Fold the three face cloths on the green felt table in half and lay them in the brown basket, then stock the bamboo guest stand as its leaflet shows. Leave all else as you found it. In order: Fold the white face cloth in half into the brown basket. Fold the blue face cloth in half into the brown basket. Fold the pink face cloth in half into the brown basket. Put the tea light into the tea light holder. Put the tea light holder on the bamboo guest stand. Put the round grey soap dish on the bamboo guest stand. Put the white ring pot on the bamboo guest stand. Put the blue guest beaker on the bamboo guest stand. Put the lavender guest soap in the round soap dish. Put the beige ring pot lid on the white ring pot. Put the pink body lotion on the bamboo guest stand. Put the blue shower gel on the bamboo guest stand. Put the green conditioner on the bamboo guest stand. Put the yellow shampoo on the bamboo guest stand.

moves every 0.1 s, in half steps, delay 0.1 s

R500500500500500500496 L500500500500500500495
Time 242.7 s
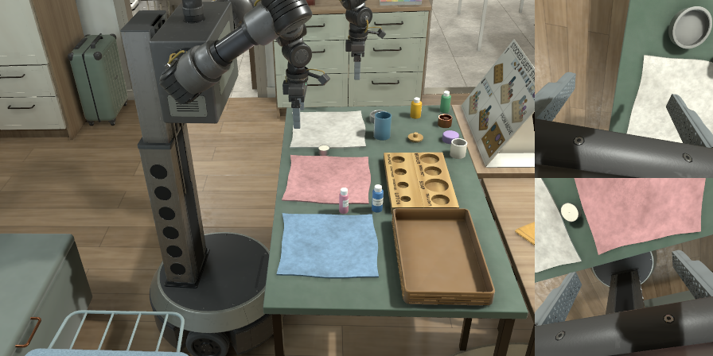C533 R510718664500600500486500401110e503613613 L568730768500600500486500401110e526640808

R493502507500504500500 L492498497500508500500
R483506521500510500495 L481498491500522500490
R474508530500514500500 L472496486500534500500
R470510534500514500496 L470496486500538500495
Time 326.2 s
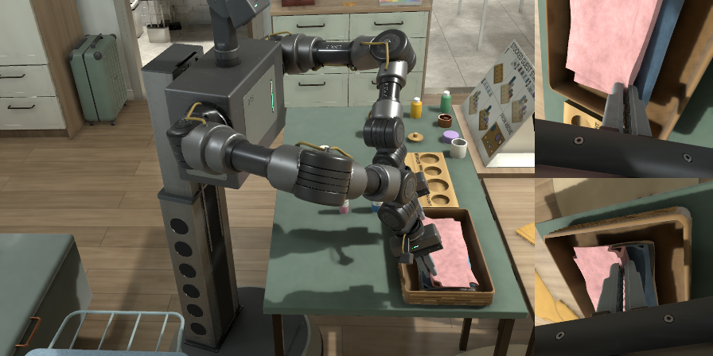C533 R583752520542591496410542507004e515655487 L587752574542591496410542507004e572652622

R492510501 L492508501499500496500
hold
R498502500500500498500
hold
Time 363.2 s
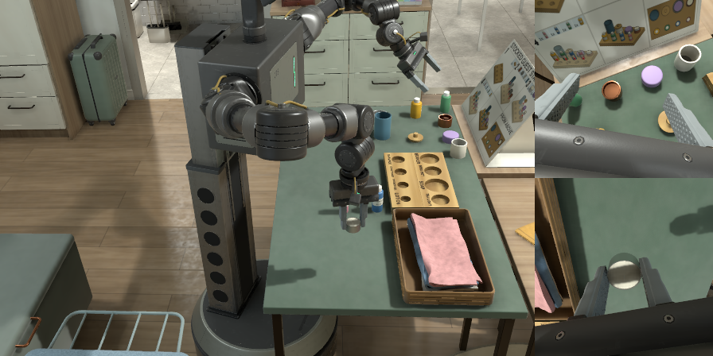C533 R538731544500600500401500486037e497639504 L626718718566572480445529421101e559662789

L518520516525524519500
L519522518525524521497
L518520516525524521500
L516520514523522519497
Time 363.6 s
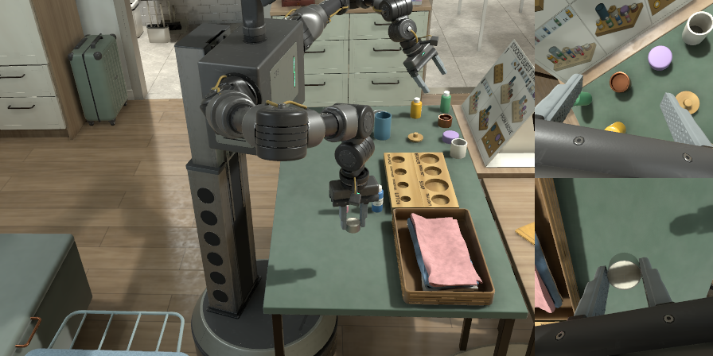C533 R538731544500600500401500486037e497639504 L630722721553583484429533437094e564659785

L514520512521522517500
L514520512516520516500
L512520510514520514500
L509520509512518514495
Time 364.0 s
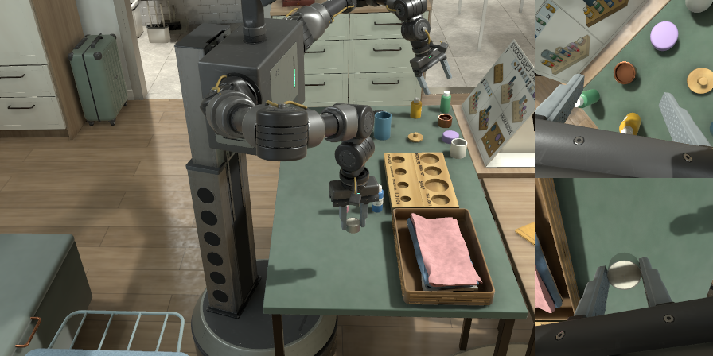C533 R538731543500600500401500486037e497639504 L633726724540591489417531454091e570656780

L509522507510518515500e523486477
L509524505508518515500
L509526505508520513500
L509530505508520515496
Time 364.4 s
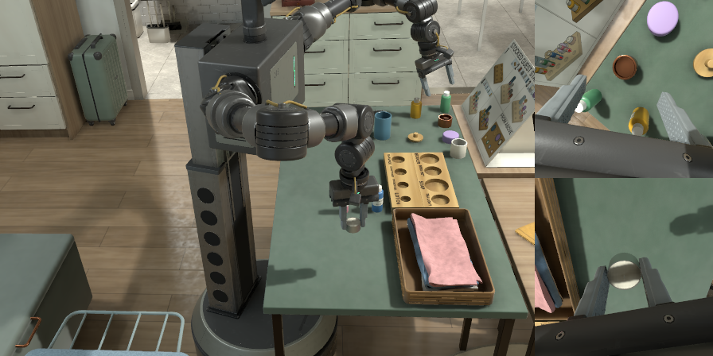C533 R538731544500600500401500486037e497639504 L635731725529595491409525468086e575653775

L509532505508520515500
L509534507508520515500
L507534507508518513500
L507532505508518513496
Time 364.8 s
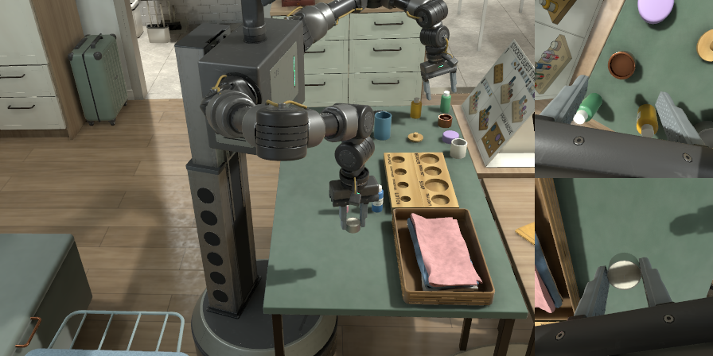C533 R538731544500600500401500486037e497639504 L637738726517598494403516483082e581654769

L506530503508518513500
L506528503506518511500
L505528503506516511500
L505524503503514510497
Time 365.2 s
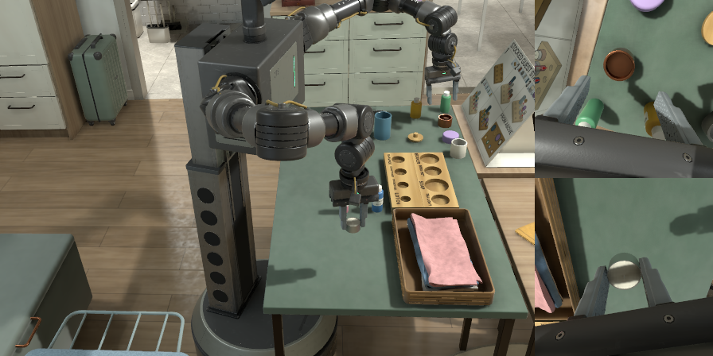C533 R538731544500600500401500486037e497639504 L638744727508600497400508496078e586655763

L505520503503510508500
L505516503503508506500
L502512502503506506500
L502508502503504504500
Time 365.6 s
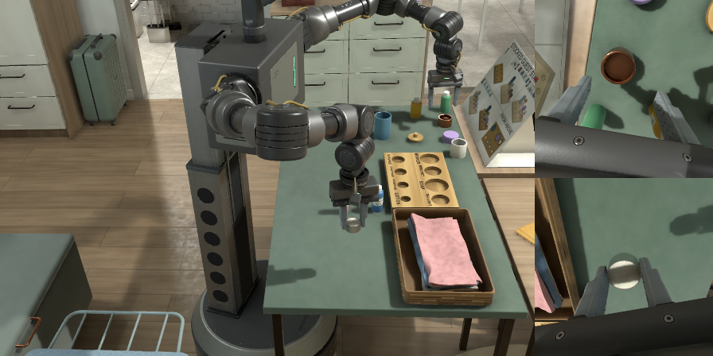C533 R538731544500600500401500486037e497639504 L639748728502600499400502504075e589656758

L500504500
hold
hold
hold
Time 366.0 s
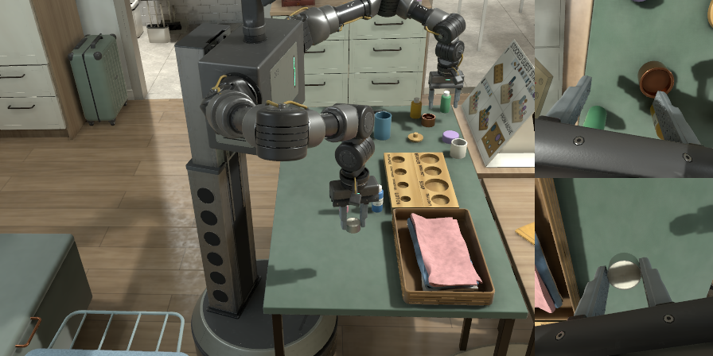C533 R538731543500600500401500486037e497639504 L639749728500600500400500506075e591657756

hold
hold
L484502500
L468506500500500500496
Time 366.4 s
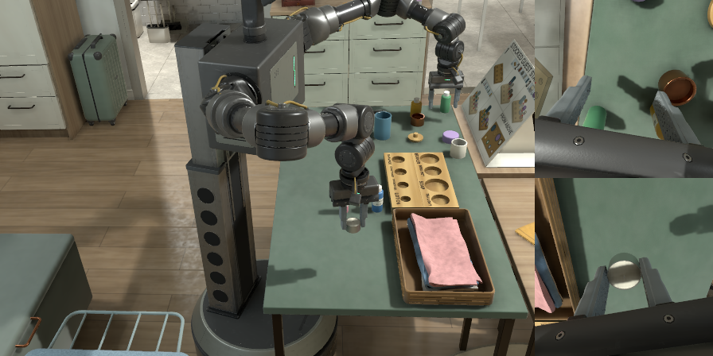C533 R538731544500600500401500486037e497639504 L639749728500600500400500506075e590657756

L448510501e477498536
L437512501500500500493
L441514500
L454518500
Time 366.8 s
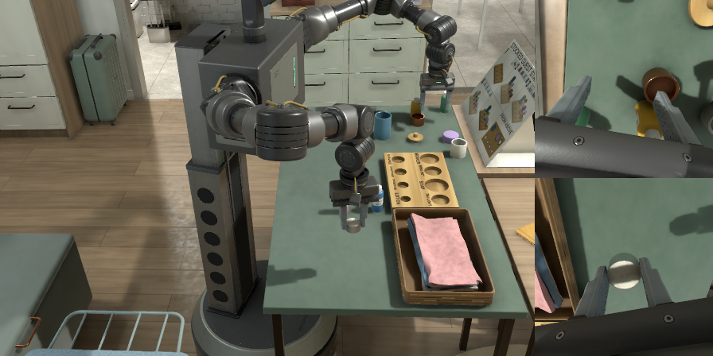C533 R538731544500600500401500486037e497639504 L630751728500600500400500506075e587657762

L472524500
L486528500500500500492
L494530501
L496532501e501526504
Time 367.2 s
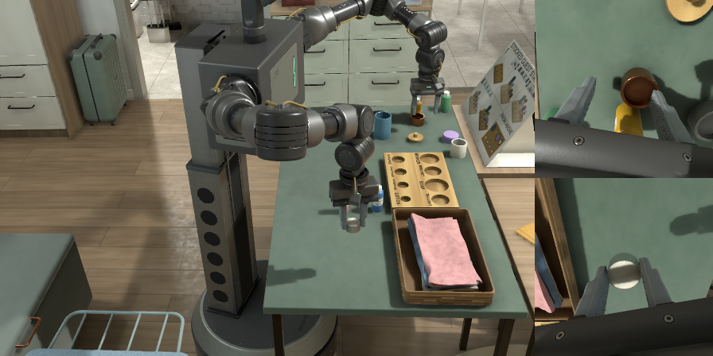C533 R538731544500600500401500486037e497639504 L624756728500600500400500506065e584659766

L496528501
L498530500
hold
L503530504500500498500
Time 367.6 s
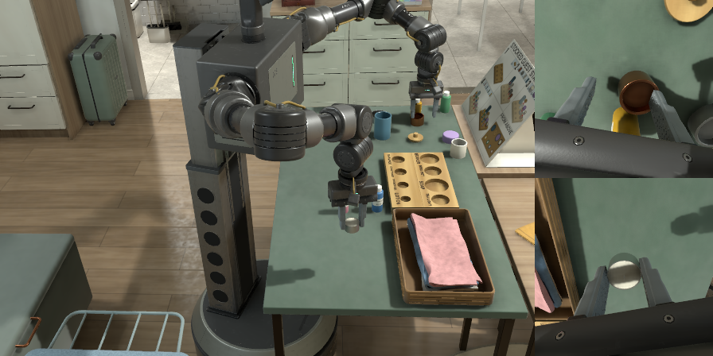C533 R537731543500600500401500486037e497639504 L623758728499600500400499506065e585662765

hold
hold
hold
L507528507501500494495
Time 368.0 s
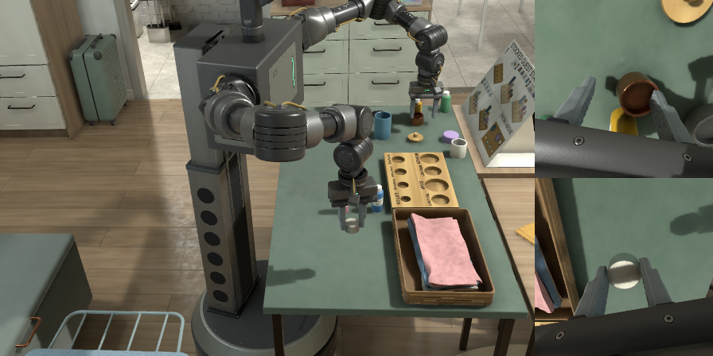C533 R537731543500600500401500486037e497639504 L622758727497600500400497506066e585662765

hold
hold
L507528505
L506528503501500492495
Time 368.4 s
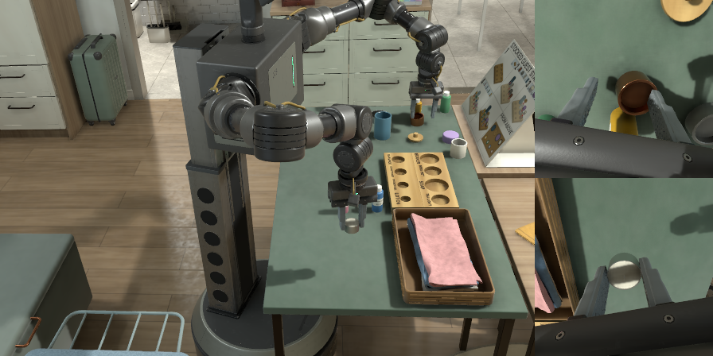C533 R537731543500600500401500486037e497639504 L622758728497600500400497506061e585662765

hold
L506528501499500492495
hold
L510530501499500492495
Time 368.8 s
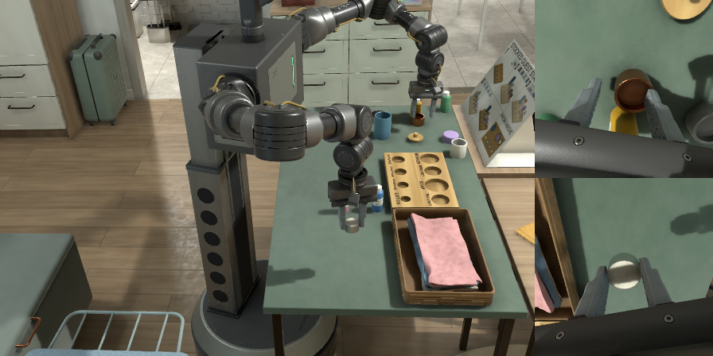C533 R537731543500600500401500486037e497639504 L622758728497600500400497506052e585662765

R506500501
L512530500501500494495
hold
L516528500499500492495
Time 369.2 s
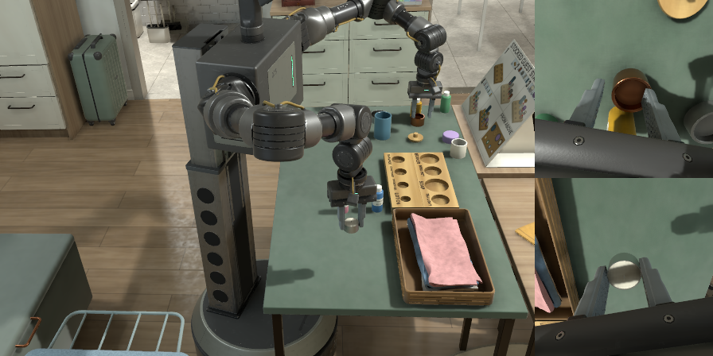C533 R537730543501600500401501486037e497639504 L621758728496600500400496507046e585662765

hold
L516528500499498492495
L516528500501498492500
L514528502501498492495
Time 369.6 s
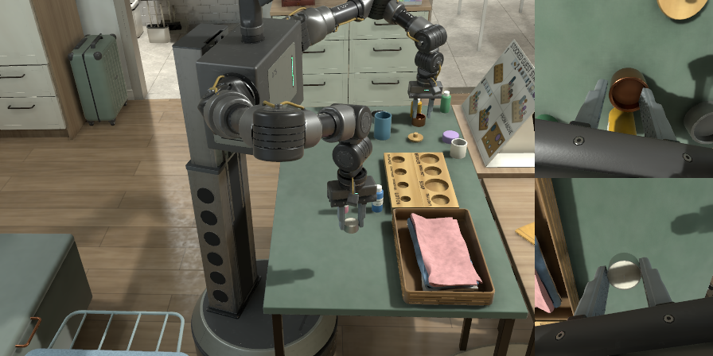C533 R537730543501600500401501486037e497639504 L621758728496600500400496507040e585662765

R508502503
L512530502499500492495
hold
hold
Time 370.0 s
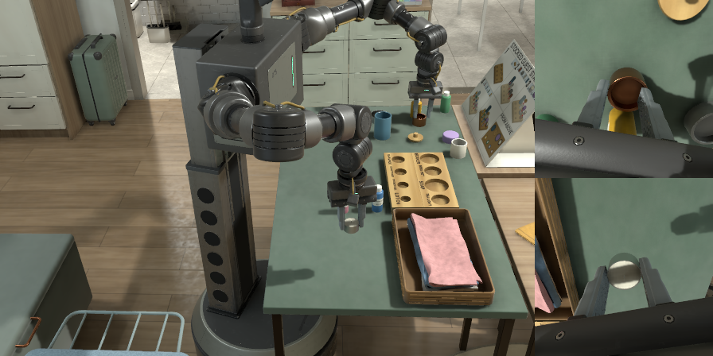C533 R537731543501600500401501486037e497639504 L621758728497600500400497507036e585662765

hold
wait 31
L513518504501498494510
L513506504
L512494502
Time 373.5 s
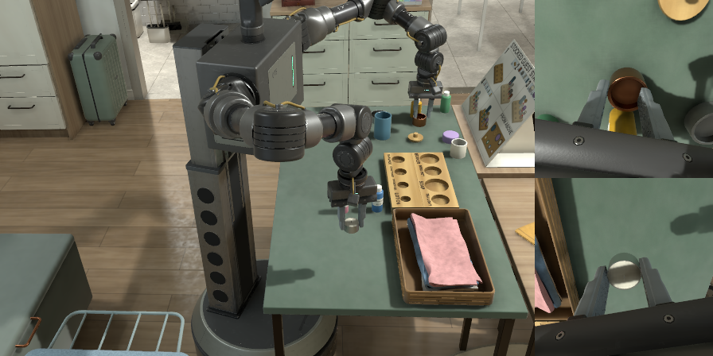C533 R537731543500600500401500486037e497639504 L622758728497600500400497506034e585662765

L502482502501500494515
L498478500
L498480500500500498519
L500486500
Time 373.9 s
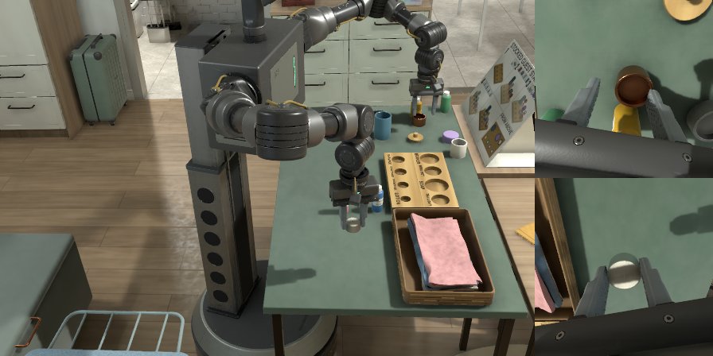C533 R538730544500600500401500486037e497639504 L623755728500600500400500506063e584661767

L502490500
L502494500
hold
hold
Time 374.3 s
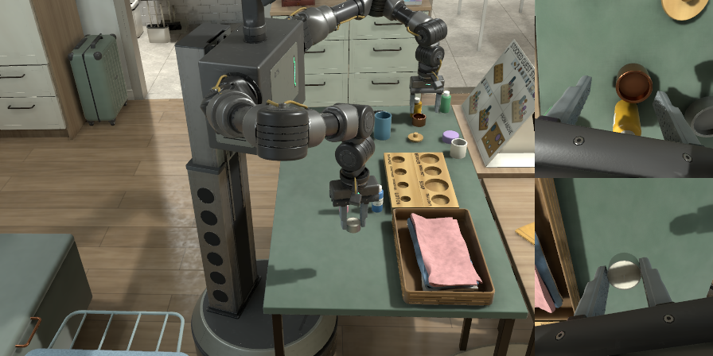C533 R538731544500600500401500486037e497639504 L623753728500600500400500506075e583660767

hold
hold
hold
R500500500 L496504501
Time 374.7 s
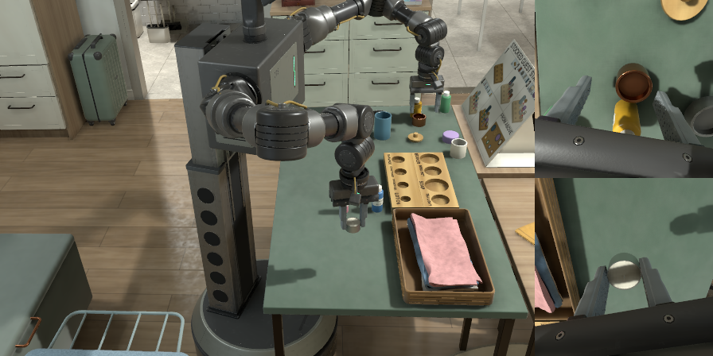C533 R538731544500600500401500486037e497639504 L623753728500600500400500506075e583660767

L492506501
L486510502
L486512502
L486510502
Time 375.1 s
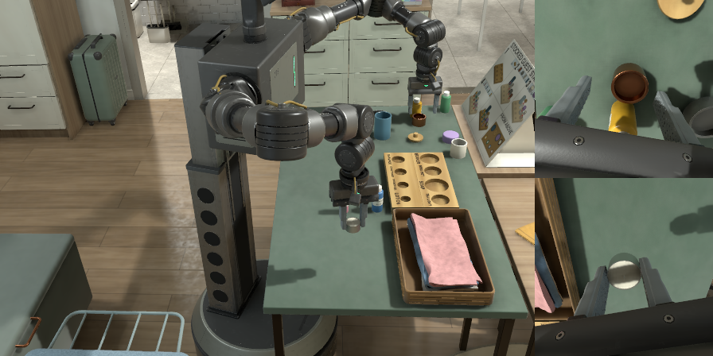C533 R538731544500600500401500486037e497639504 L621754728500600500400500506075e583661768

L490508501
L494504501
L498502500
hold
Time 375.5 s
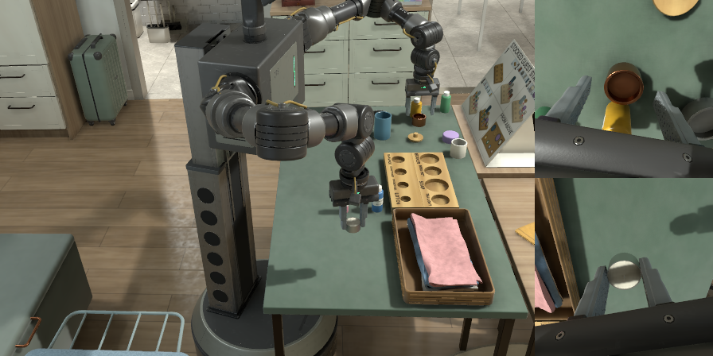C533 R538731544500600500401500486037e497639504 L620756729500600500400500506075e582661769

hold
L500506500500500500497
L500512500
L500520500
L500526500500500500495
L498524500
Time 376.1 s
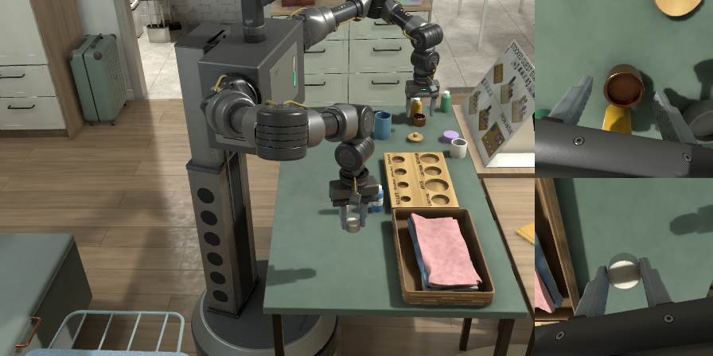C533 R538731544500600500401500486037e497639504 L620758729500600500400500506072e582662769

L500518500
hold
hold
L500500500
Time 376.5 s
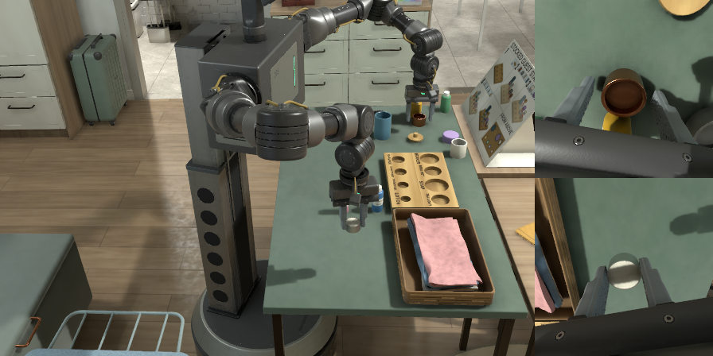C533 R538731544500600500401500486037e497639504 L620762729500600500400500506068e583664768

hold
hold
L500500500500500500495
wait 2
L500500500500500500495
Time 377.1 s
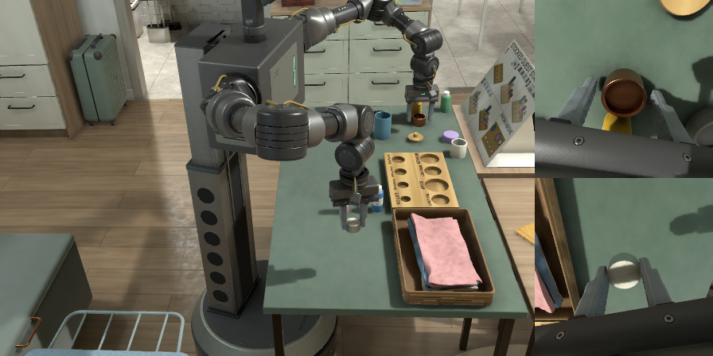C533 R538731544500600500401500486037e497639504 L620762729500600500400500506063e583664768

hold
L500500500500500500495
hold
L500500500500500500495
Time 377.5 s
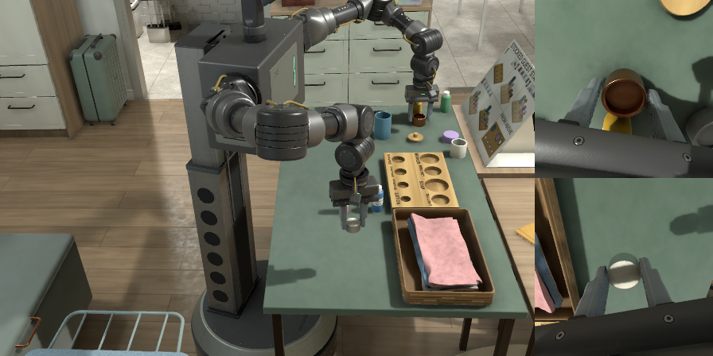C533 R538731544500600500401500486037e497639504 L620762729500600500400500506053e583664768

hold
L500500500500500500495
hold
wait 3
L498488500
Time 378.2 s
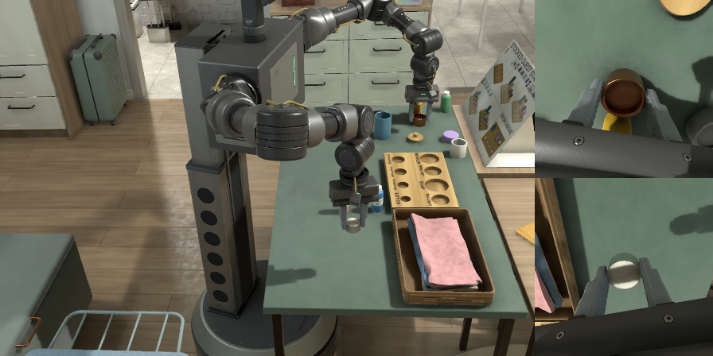C533 R538731544500600500401500486037e497639504 L620762729500600500400500506048e583664768

L498476498
L499460496
L499450492e496472503
L499448490
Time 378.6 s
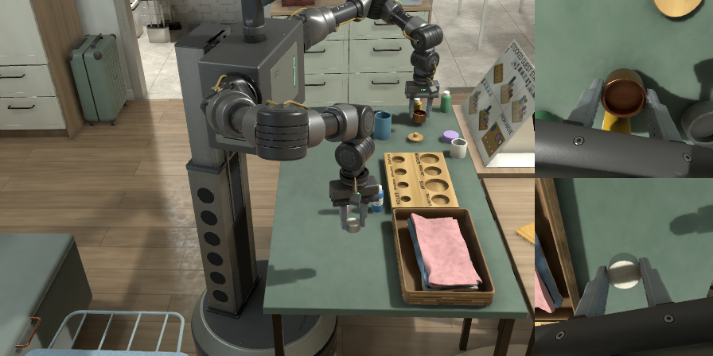C533 R538731544500600500401500486037e497639504 L620756728500600500400500506048e582663769

L498456488
L498468484
L499478476
L497484462
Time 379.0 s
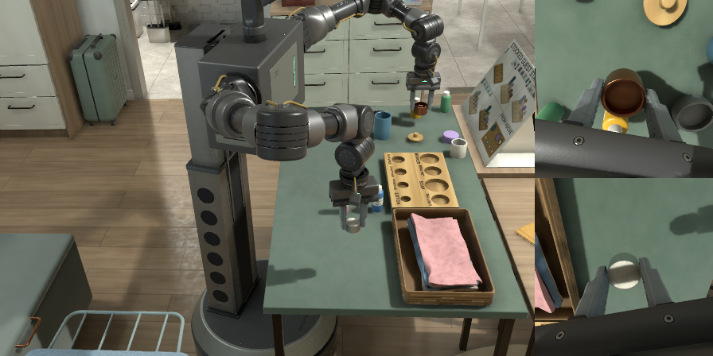C533 R538731544500600500401500486037e497639504 L619748725500600500400500506048e582658768

L495484450
L495484438
L494486428
L493488420e533484445
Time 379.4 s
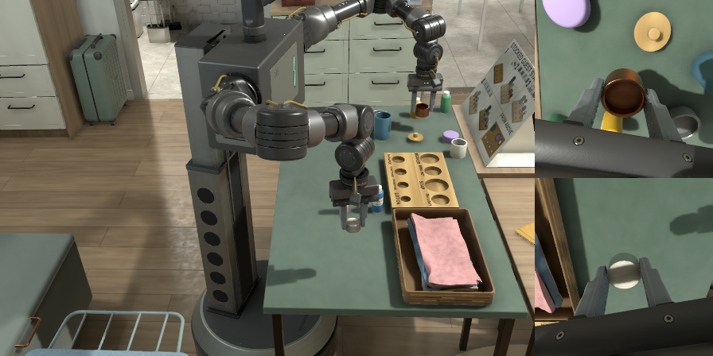C533 R538731544500600500401500486037e497639504 L618745715500600500400500506048e586656763

L494488414e534482439
L493488408e535482431
L493490404e534472423
L493492406e531474419
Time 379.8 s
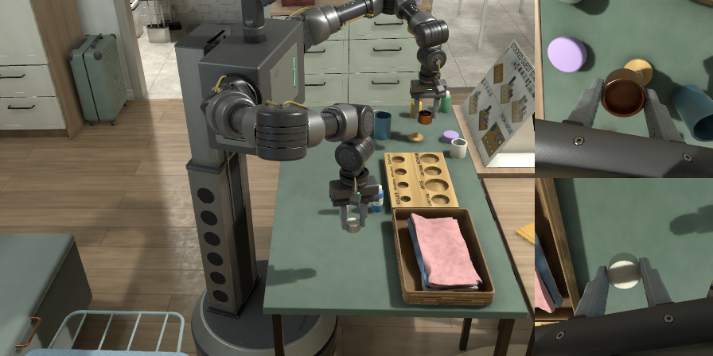C533 R538731544500600500401500486037e497639504 L617743697500600500400500506048e593653751

L493492408e527482419
L493496408e524490424
L494498412
L494498412
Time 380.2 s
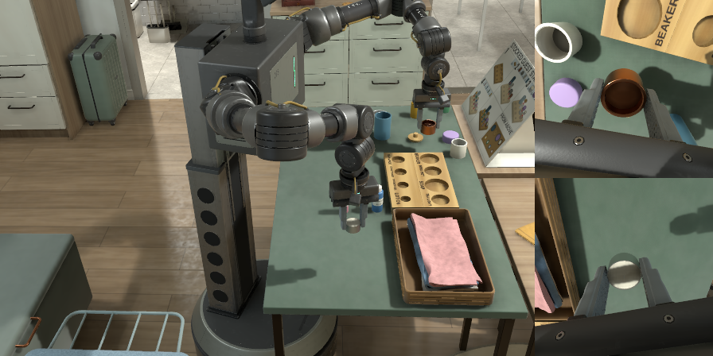C533 R538731544500600500401500486037e497639504 L615742679500600500400500506048e599649734

L493500410
L493502404
L492504396
L491506392
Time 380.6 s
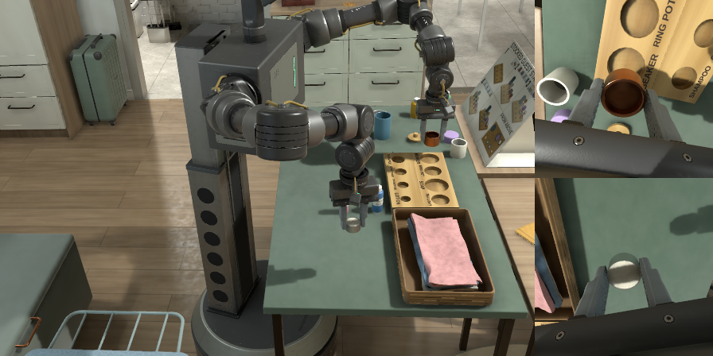C533 R538731544500600500401500486037e497639504 L614742660499600500400499506048e602650717

L492506388e497504393
L492508388
L492508388
L493508392
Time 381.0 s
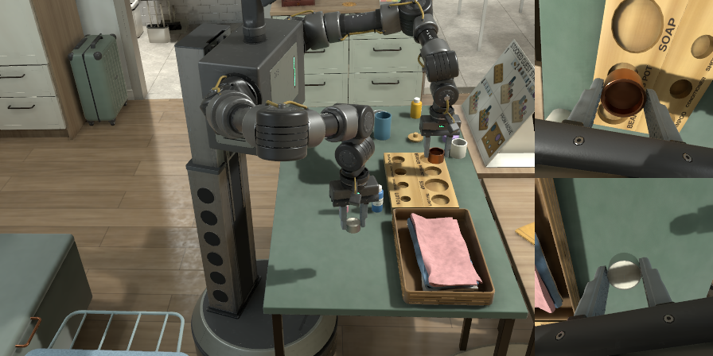C533 R538731543500600500401500486037e497639504 L612744637499600501400499506048e601651695

L494508398
L495508404
L494506414
L494506426
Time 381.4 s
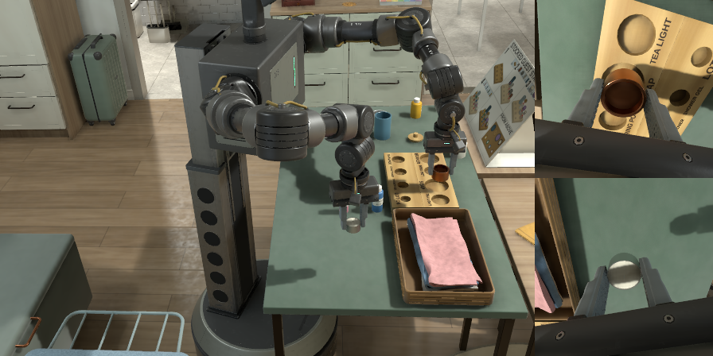C533 R538731543500600500401500486037e497639504 L611746616499600500400499506048e596655674

L496504440
L498502458
L498500474
L498500488
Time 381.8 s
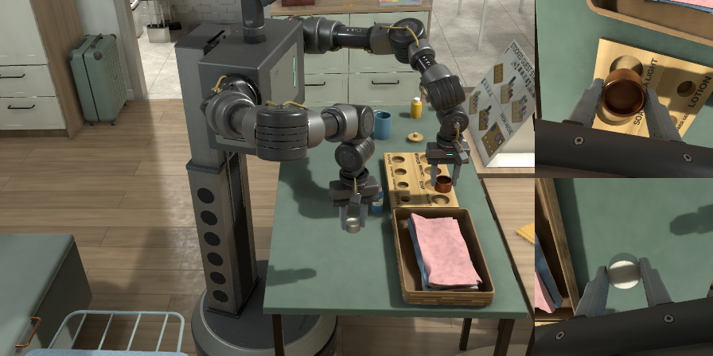C533 R538731543500600500401500486037e497639504 L610747605500600500400499506048e590658660

hold
hold
L500506502
L498512500
L498518500
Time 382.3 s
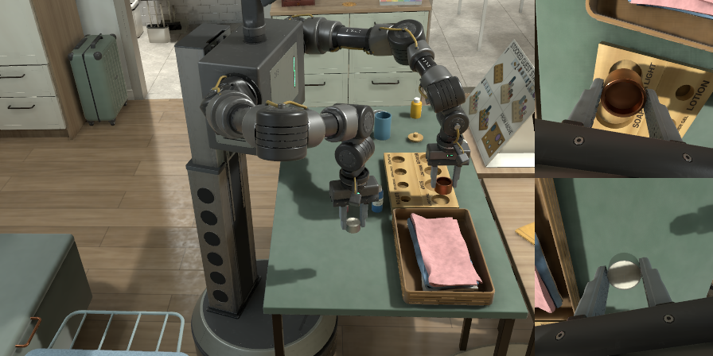C533 R538731544500600500401500486037e497639504 L610747604500600500400500506048e589659659

L496522501
L496524501e500508498
L498524500
L498520500
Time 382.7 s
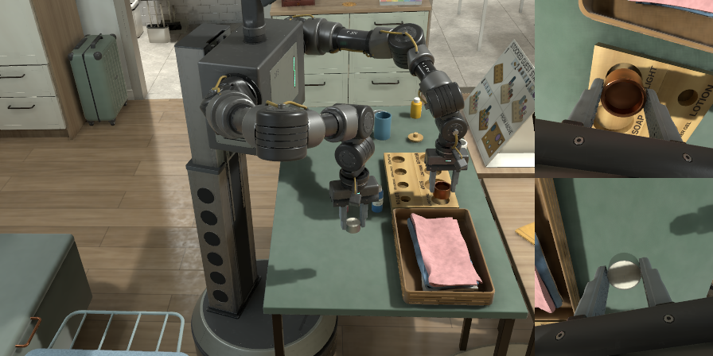C533 R538731543500600500401500486037e497639504 L609752604500600500400500506048e589661658

L498518500
L500514500
L500514500
L500510500
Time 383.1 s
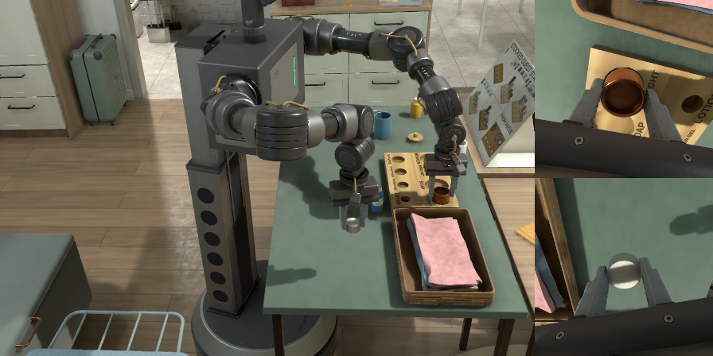C533 R538731543500600500401500486037e497639504 L609756604499600500400499506048e589663658

L500506500
L500502500
hold
hold
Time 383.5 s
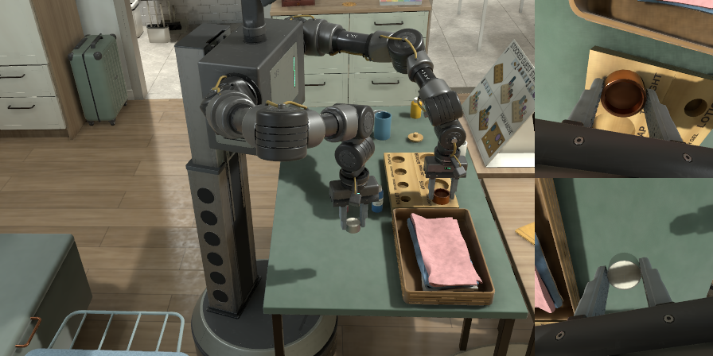C533 R538731543500600500401500486037e497639504 L609757604500600500400500506048e589665657

hold
L500502500
L500504500
L498506500
L500508502
L500508502
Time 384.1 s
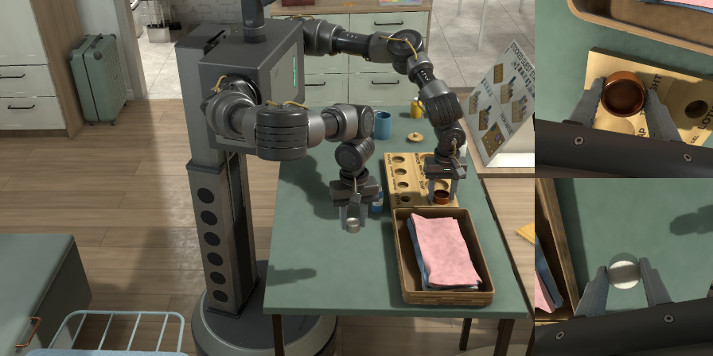C533 R538731543500600500401500486037e497639504 L609758604500600500400500506048e589665657

hold
L500504500
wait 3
L500506500
L500508500
hold
L500510500
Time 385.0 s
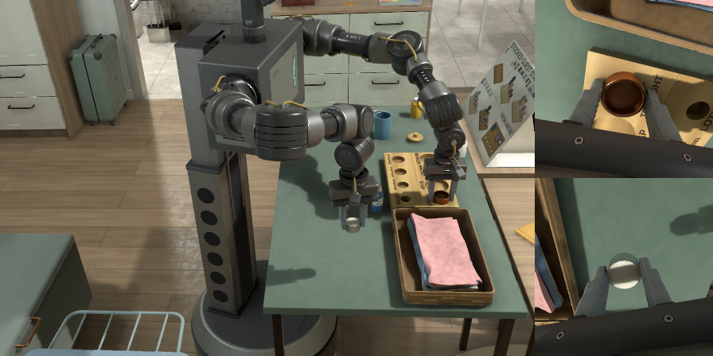C533 R538731544500600500401500486037e497639504 L609759604500600500400500506048e588666657

hold
hold
L500504500
L500502500500500500518
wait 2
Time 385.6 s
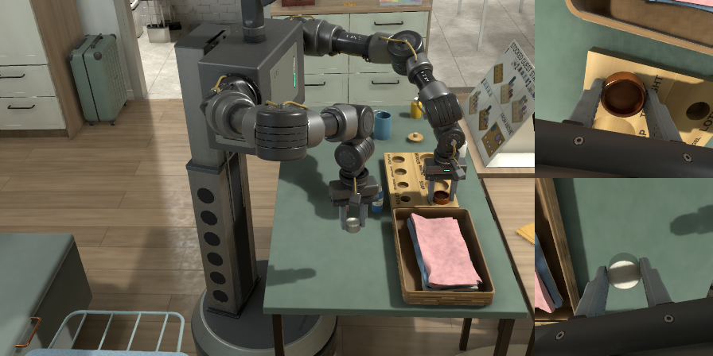C533 R538731544500600500401500486037e497639504 L609759604500600500400500506049e589666657

L500500500
hold
hold
hold
L500492500
